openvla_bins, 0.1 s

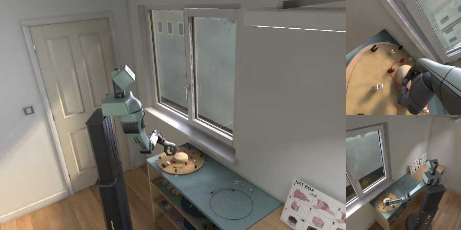R -9 367 2416, 17 97 18, 93 -22 30, 0, tips 23 44 129, 25 65 131, 8 54 76, -13 52 68. Base. Camera 1381, -6 -91 -41

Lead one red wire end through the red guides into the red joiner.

127 131 129 140 122 127 1 128 128 128 128 128 128 128 128 128 128 128 128 128 128 128
